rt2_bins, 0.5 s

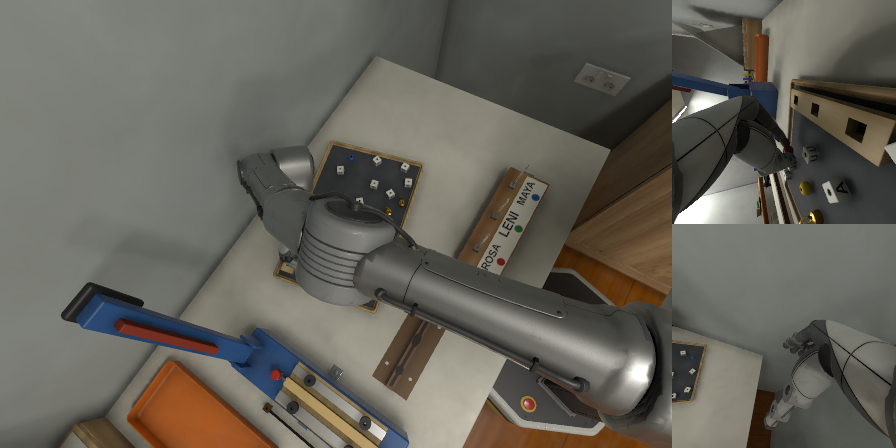R 624 -40 461, 0 0 -100, 100 0 0, 104, tips 9 -10 133, 25 112 135, 7 113 135, -11 113 131. L 547 435 35, -72 -11 -68, 15 -99 0, 4, tips 16 -36 134, 17 -64 136, 7 -48 69, -11 -45 62. Camera 331 442 778, 34 -12 -93, -63 -77 -13

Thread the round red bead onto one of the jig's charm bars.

0 128 128 128 128 128 128 0 128 128 128 128 128 128 128 128 128 128 128 128 128 127 121 128 129 128 255 128 128 128 128 128 128 128 128 128 128 128 128
